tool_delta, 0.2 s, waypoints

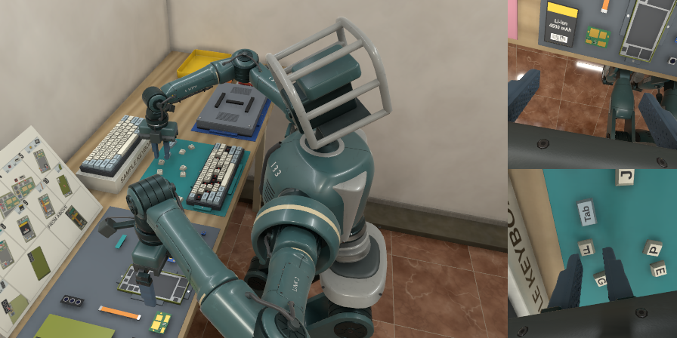R -267 848 1086, 0 100 0, 100 0 -9, 24. L -149 683 495, 0 100 0, 22 0 98, 110. Base. Camera 887, 3 64 77, 100 -4 0

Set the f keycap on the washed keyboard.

R504493507501500500500 L500500500 B500500500
